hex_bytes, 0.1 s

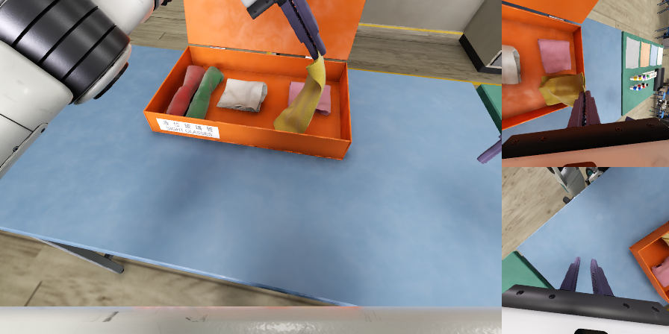R 355 265 194, 0 100 0, -55 0 84, 26. L 128 240 447, 60 80 -7, 79 -60 -8, 3. Base. Head 0 55. Camera 461, 0 82 57, 100 0 0

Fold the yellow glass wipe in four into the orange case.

800800800800800800CC4808816820800800800F93800800800800800
